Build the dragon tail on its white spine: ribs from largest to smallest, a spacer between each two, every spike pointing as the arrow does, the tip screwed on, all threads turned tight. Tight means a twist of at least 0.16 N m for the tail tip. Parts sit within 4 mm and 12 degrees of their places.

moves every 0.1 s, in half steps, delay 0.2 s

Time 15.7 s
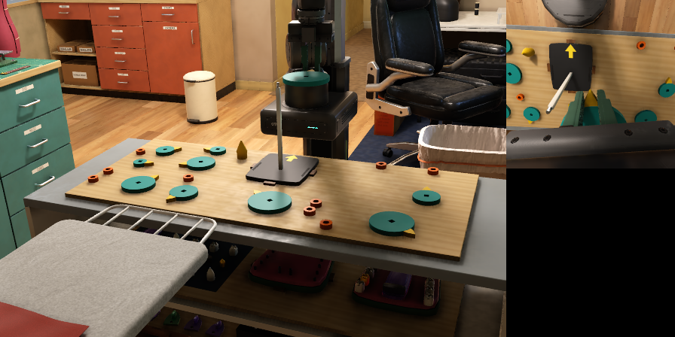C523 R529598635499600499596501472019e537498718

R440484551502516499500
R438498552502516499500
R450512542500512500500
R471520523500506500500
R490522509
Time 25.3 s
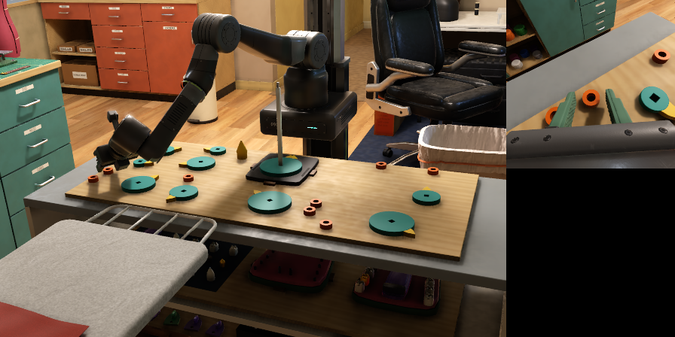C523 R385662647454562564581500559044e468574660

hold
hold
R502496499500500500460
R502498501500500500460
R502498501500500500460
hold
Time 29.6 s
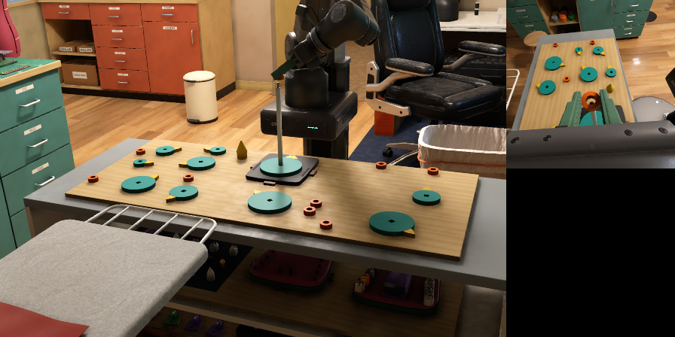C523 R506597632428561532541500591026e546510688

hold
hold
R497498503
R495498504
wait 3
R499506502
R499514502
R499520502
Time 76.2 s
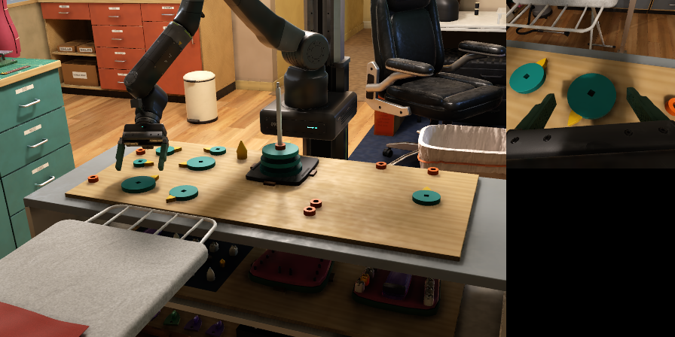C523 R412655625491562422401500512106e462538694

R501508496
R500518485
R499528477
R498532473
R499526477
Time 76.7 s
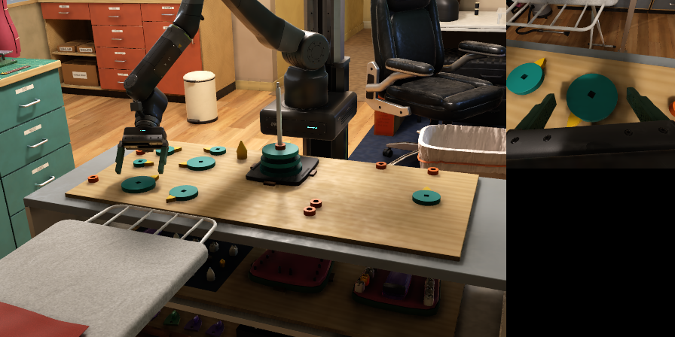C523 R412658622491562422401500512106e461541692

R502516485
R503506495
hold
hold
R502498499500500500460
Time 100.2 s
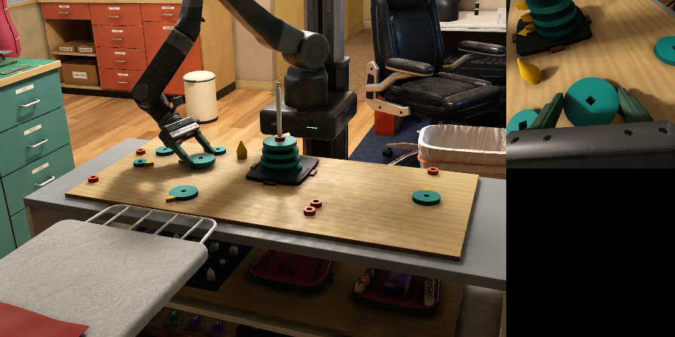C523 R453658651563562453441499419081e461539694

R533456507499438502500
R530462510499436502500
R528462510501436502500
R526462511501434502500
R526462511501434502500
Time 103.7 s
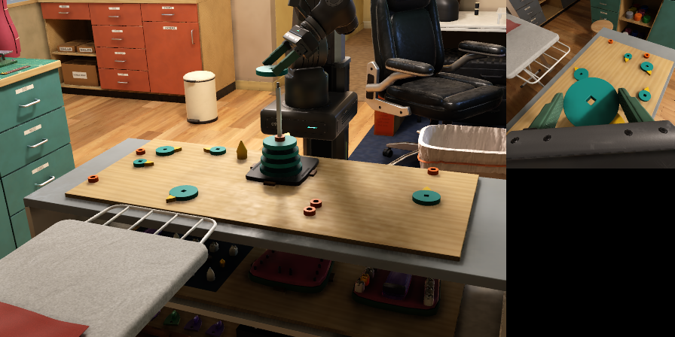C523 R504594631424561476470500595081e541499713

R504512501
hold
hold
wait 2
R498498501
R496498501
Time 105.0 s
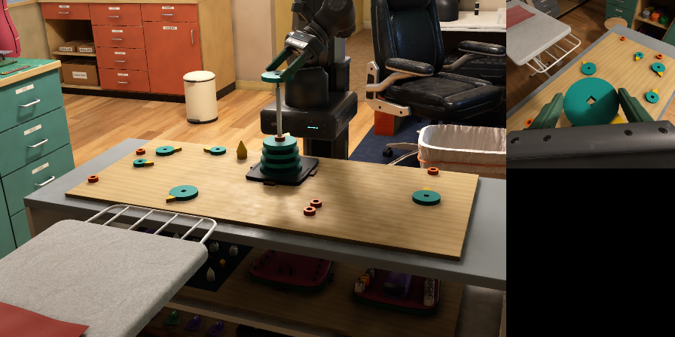C523 R505597631426561471464500593081e541499713

R501518502500498500500
R499522502
R499524502
R500526500
R500538500
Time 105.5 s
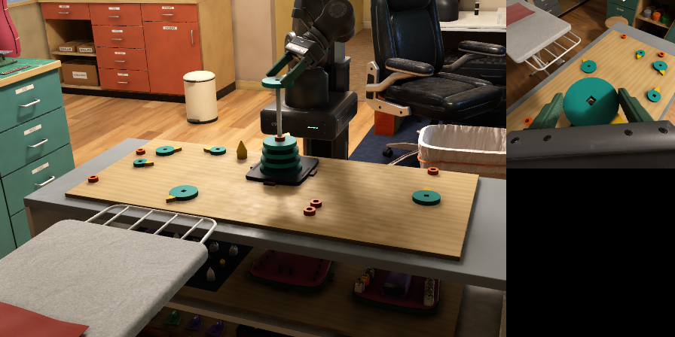C523 R505602631426561471463500593081e541500709

R498554501
R499568502
R501578502
R500582500
R498580501
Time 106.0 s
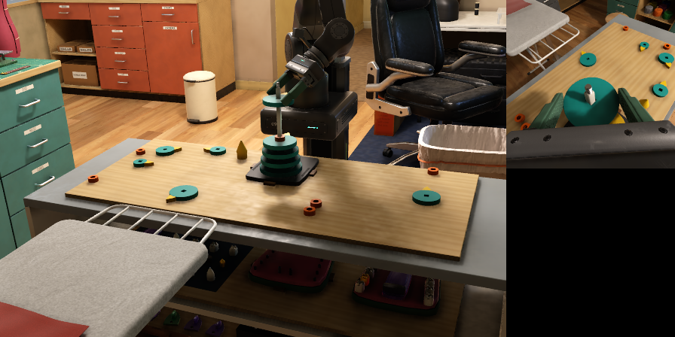C523 R505617631426561471463500593081e543505696

R499568502
R498554501
R500536500
R500522500499500498517
R498510501
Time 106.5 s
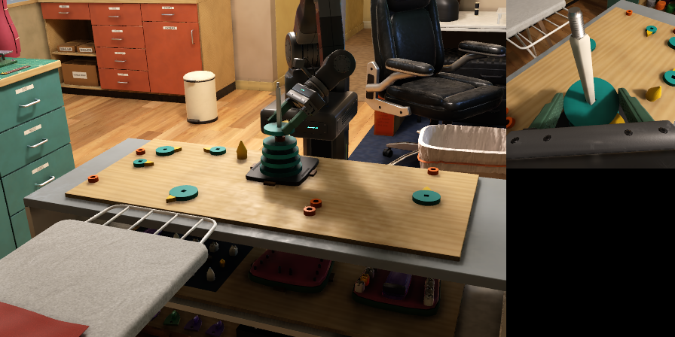C523 R505634631426561471463500593081e544514680

R498502501500500500500
hold
hold
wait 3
R506490507
R517480509
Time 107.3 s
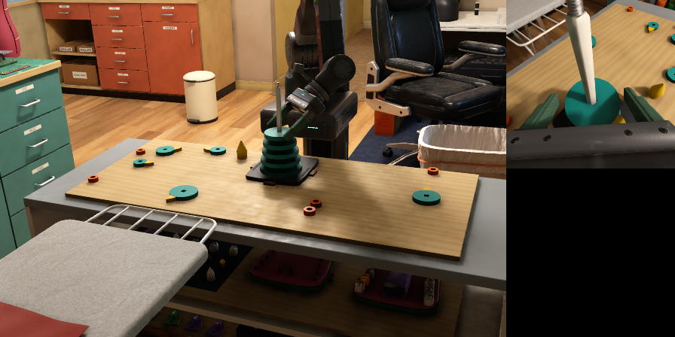C523 R505636630426561471463500593098e544515679

R536464508502498501500
R552454501
R561458475505494503500
R563476446509488503460
R556502416507480504460
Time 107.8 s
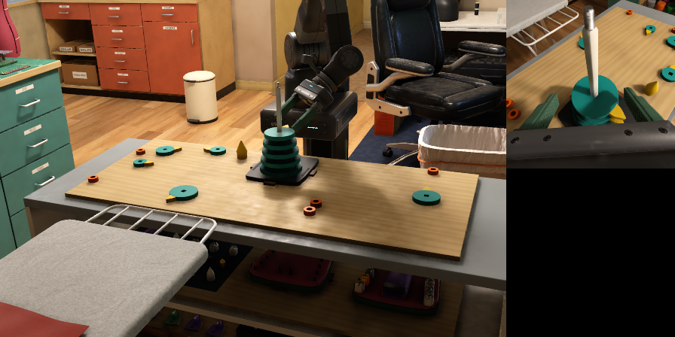C523 R514628630426561471462499592098e551511687

R547522398503476503460
R528540391500472500500
R511552390498470499500
R501562393497470497465
R500566396496470495500
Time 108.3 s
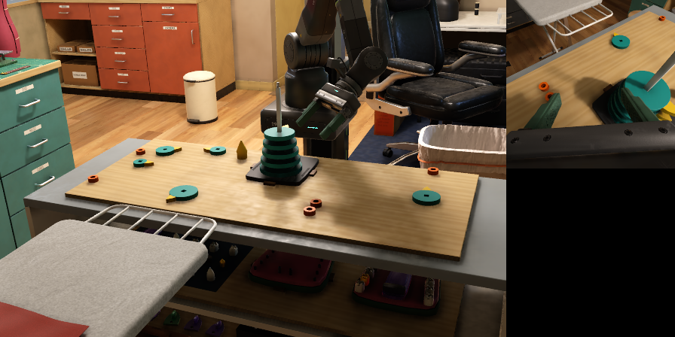C523 R526632606432561459444493583068e554521674

R500564402494470493500
R500560408494472493500
R497554426496480495500
R492544446497486497500
R491530469497492497500
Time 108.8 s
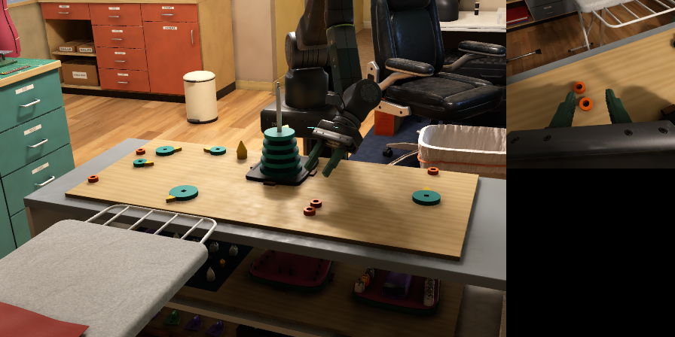C523 R526649579446561442426498567044e546536657

R489518484499496498500
R494508495
hold
hold
hold
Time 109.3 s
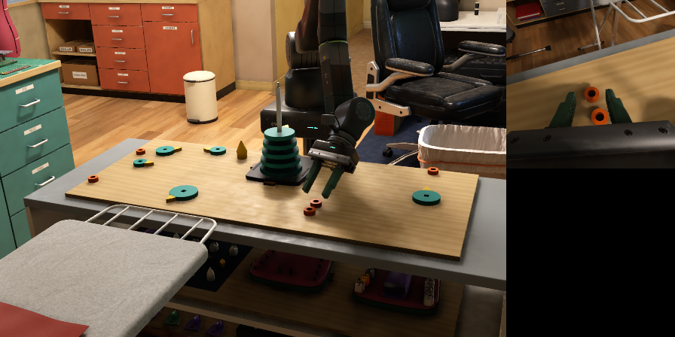C523 R524655572450562439422499563044e543541653

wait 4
R495508497
R489518491
R483528484
R480532481
R485526484
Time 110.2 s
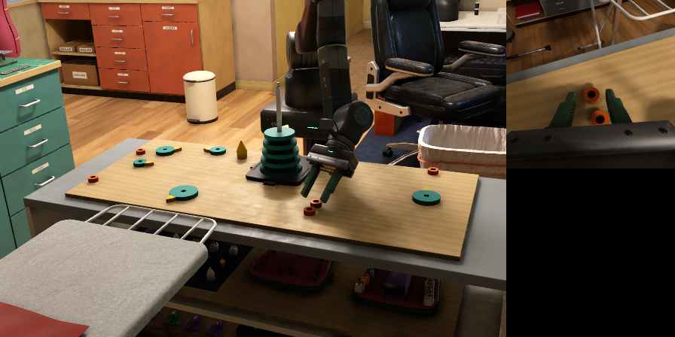C523 R522659570450562439422500563044e542544650

R489516491
R495504497
R498500501
hold
R499500502500500500460
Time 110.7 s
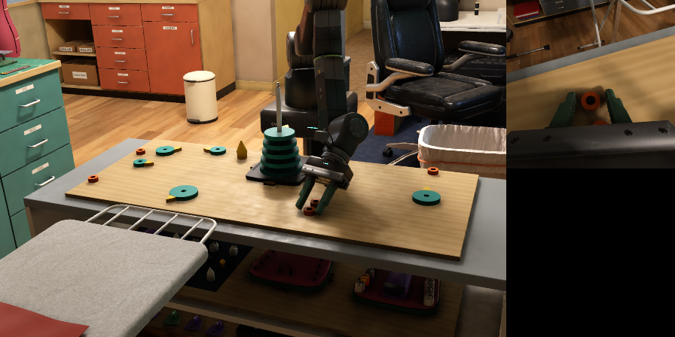C523 R520663567450562439422500563044e540548648

R499500502500500500460
R498498501500500500460
hold
hold
R499498502499500498471
hold
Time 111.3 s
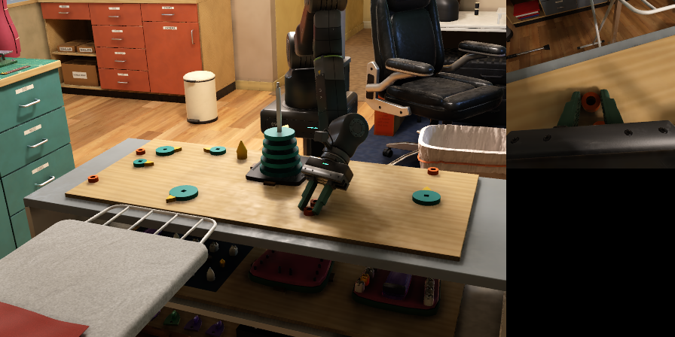C523 R520663567450562439422499563027e540548648

hold
hold
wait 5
R501486502
R499468504
R498440515
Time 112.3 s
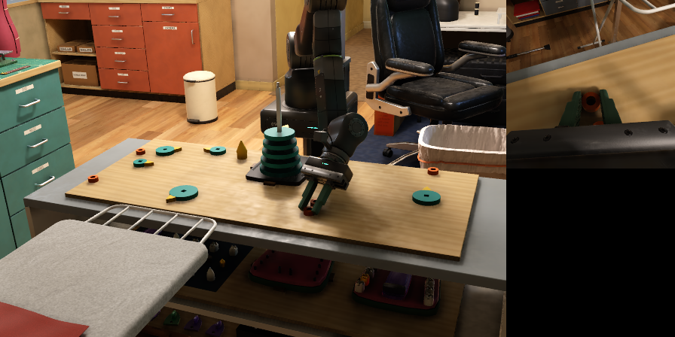C523 R520662567451562439422500563027e540548648

R496418528
R493402546
R489396562
R488394571501502502500
R488396572
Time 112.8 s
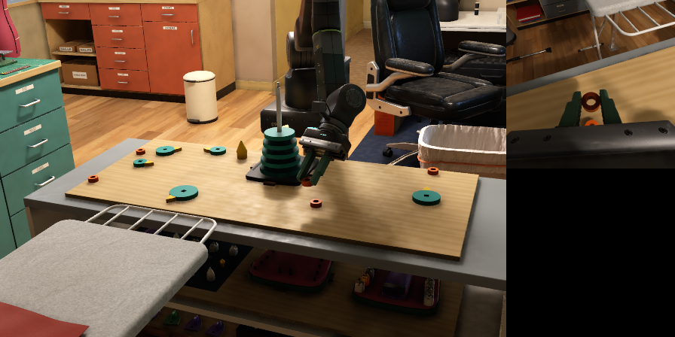C523 R519641576451562439422500563027e539529662

R488398572
R485398575
R484402578500500500500
R481404581498500501500
R475408583496498501500
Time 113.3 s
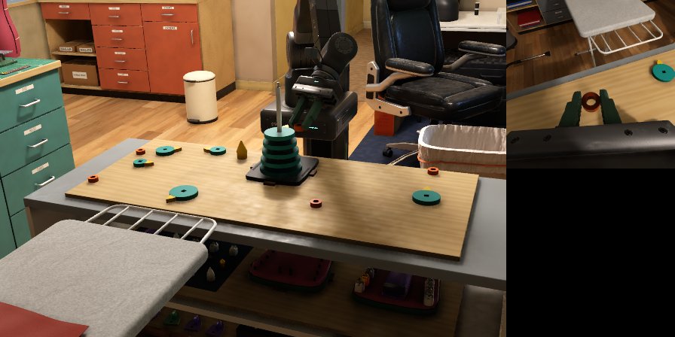C523 R516614596450562439422500563027e538508689

R470416586
R467434591
R468456595
R472482588502502499500
R478502571504502499500
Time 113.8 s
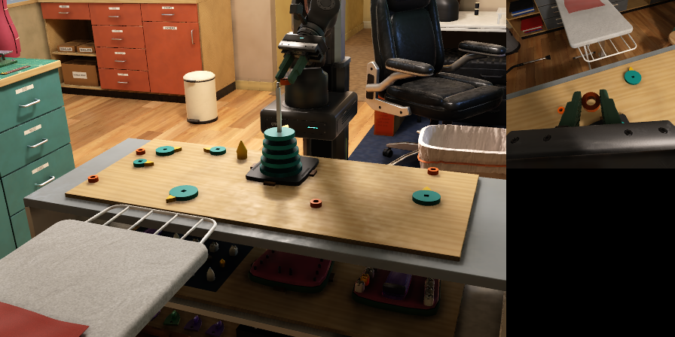C523 R509595619451560437422501562027e535497722

R488514543
R494518521
R498512507
hold
R500500500
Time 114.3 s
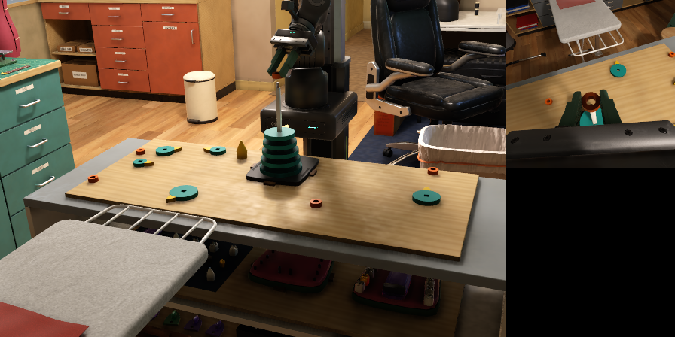C523 R506597630451562439422500563027e534496729

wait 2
R500508500
R499516498
R499522498
R498524501
R499526502
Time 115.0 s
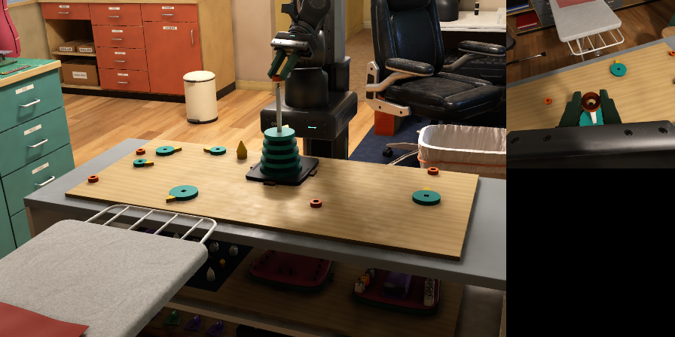C523 R506599630451562439422500563027e534497726

R501532502
R500550500
R500570500
R500584500
R500588500
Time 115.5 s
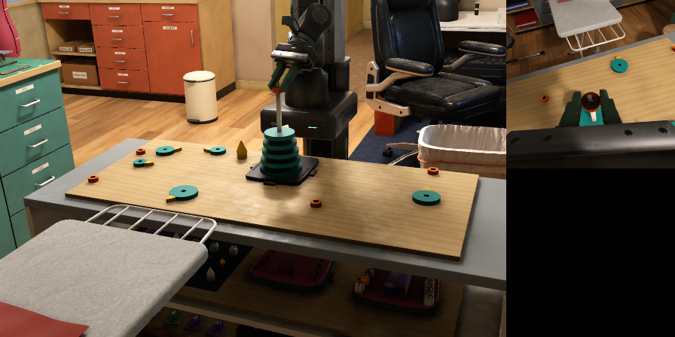C523 R506610630450562439422500563027e532499714

R500580500
R500568500
R501546502
R501528502500500500518
R501512502
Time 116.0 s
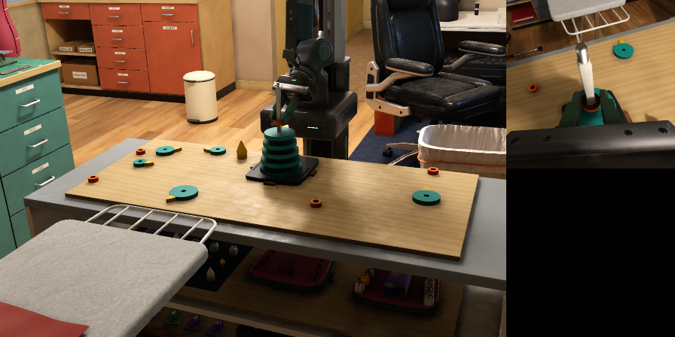C523 R506630630451562439422500563027e526508691

R499504502
hold
hold
hold
hold
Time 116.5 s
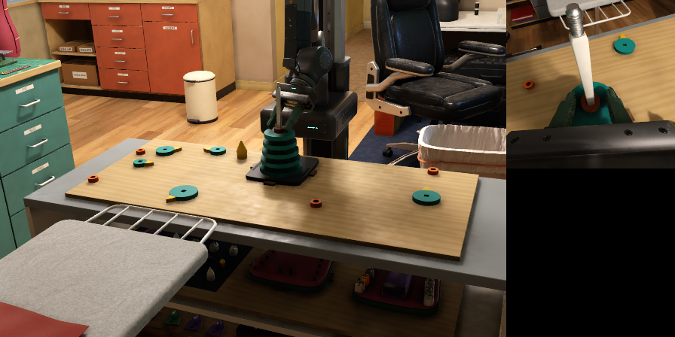C523 R506633630450562439422500563045e526509689

hold
hold
hold
R502500499
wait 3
R505490509500500500540
R509476516500500500540
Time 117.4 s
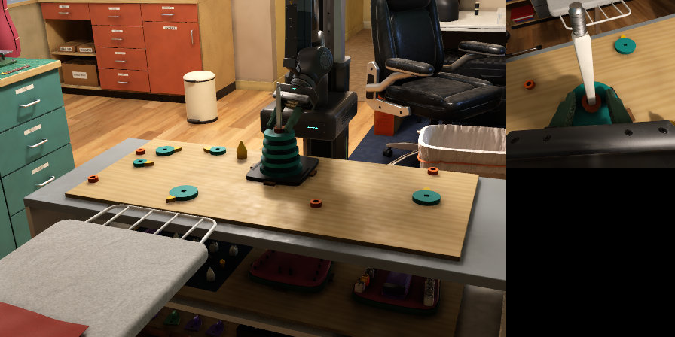C523 R506633629450562439422500563045e526509688

R507454515500502500540
R495432504502506501540
R475414485502508499526
R457404469503510497500
R443408465505510494500
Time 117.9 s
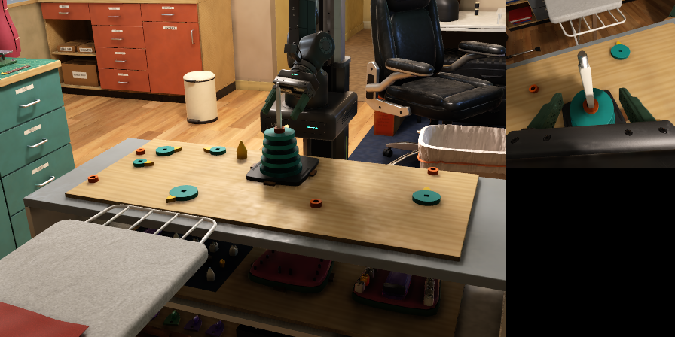C523 R505619630448562441424499565090e530502705

R438422473506510492500
R421456488511514488500
R406490499517520488500
R393522499519526488500
R386540495516528489500
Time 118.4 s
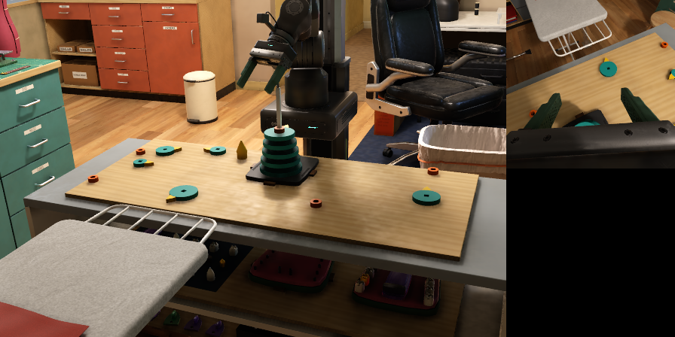C523 R486604625448572453433500574090e530499715

R379542495510530491500
R377536493504528493500
R379534493500526494500
R386538488499524496500
R409554481499520496500
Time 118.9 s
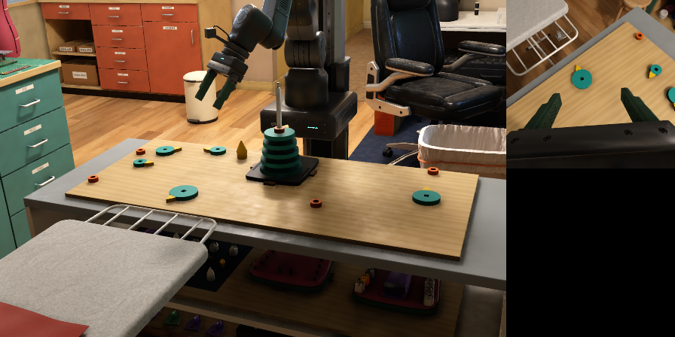C523 R455613623447580471452500588090e518505699

R435572471498512494500
R473590460502504493500
R505602455504500493500
R529604456506496492500
R536598460506494492500
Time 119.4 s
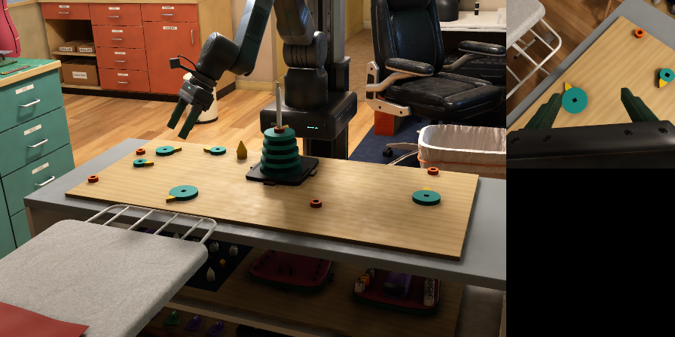C523 R441634614449583477461502592090e506519680

R534582469505494494500
R529566477503496497500
R517544487503496497500
R508526493
R501510498
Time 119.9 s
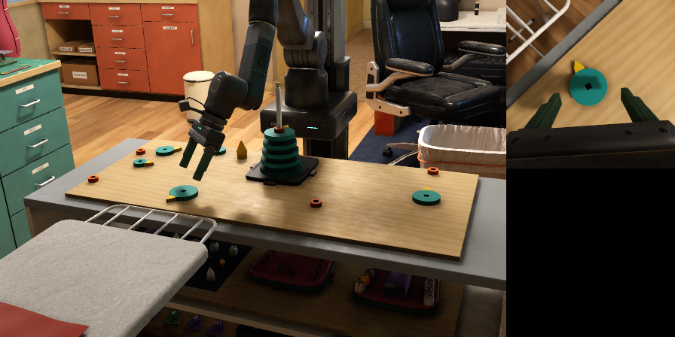C523 R448654606455586478457500590090e504531666

R501504502
hold
hold
R493508498
R486518496
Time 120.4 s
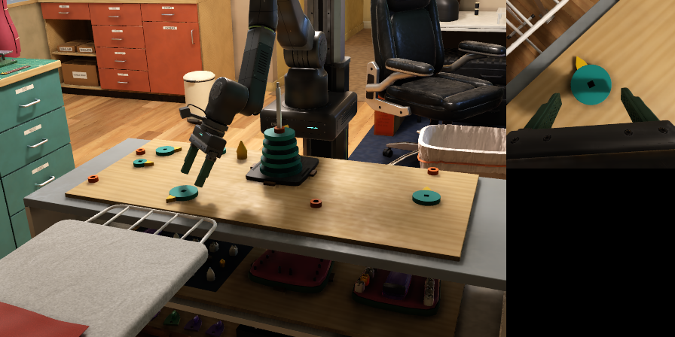C523 R449656605455587478456500590090e504532665

R479528492
R476530489
R479526492
R486516496
R496506499
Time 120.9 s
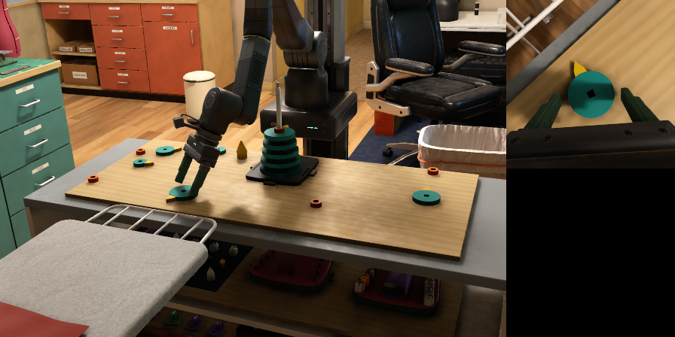C523 R443663603455587478456500590090e499539661

hold
hold
R500498500500500500460
R500498500500500500460
R501500502500500500460
R501500502
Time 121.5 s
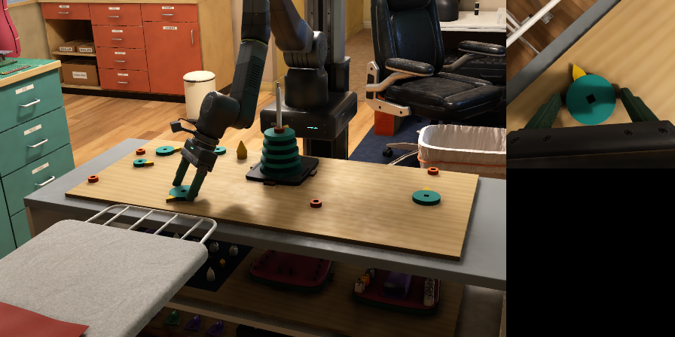C523 R442664602455587478456500590090e499540661

R501498502500502500460
R501498502500502500490
R501498502500500500490
R500498500498498501490
hold
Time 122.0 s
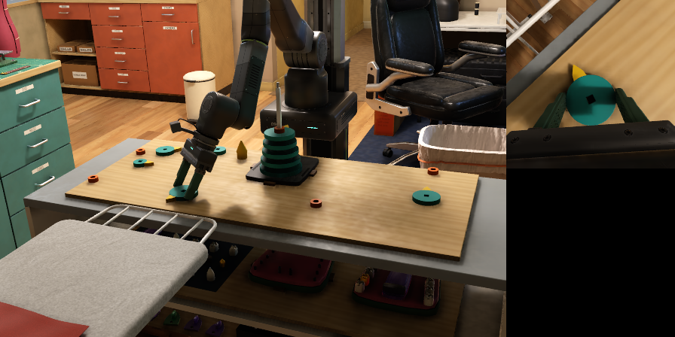C523 R442664602455587479457500590072e499540661

R501498502500500500500
hold
hold
hold
R502486501
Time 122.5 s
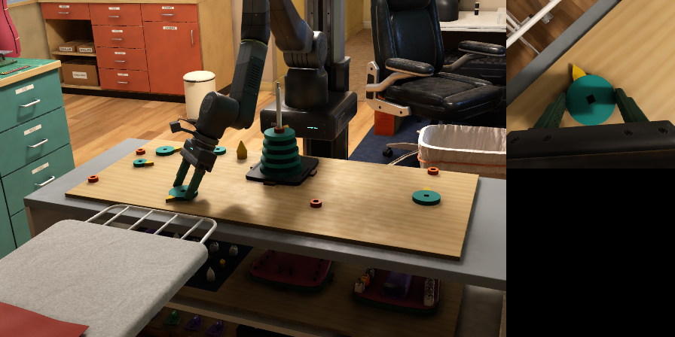C523 R442664602455587478456500590072e498540661

R502468501500502500500
R502440506500508500500
R500416513499518498500
R505408524499538496500
R510414533499556496500
